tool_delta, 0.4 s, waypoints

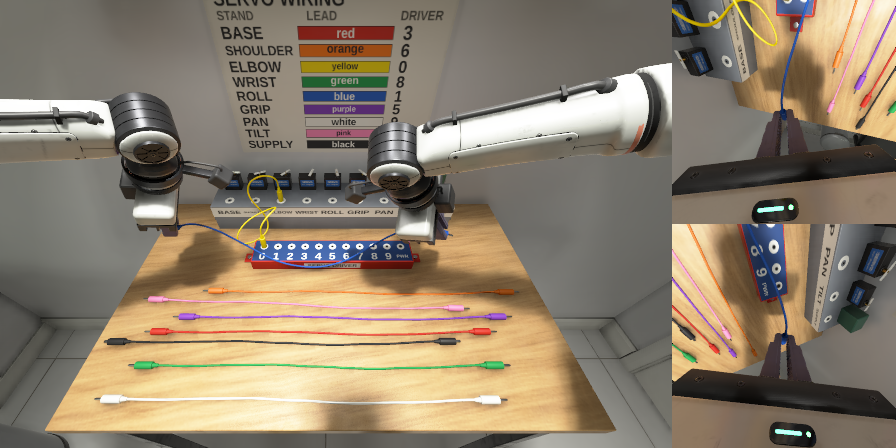R 197 387 363, 50 81 31, 21 -46 86, 10. L -314 383 368, -37 89 26, 16 34 -93, 11. Base. Head 0 46. Camera 1304, 0 72 70, 100 0 0

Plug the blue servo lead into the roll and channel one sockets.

R520535465487533535490 L495478468511532462489 B500500500
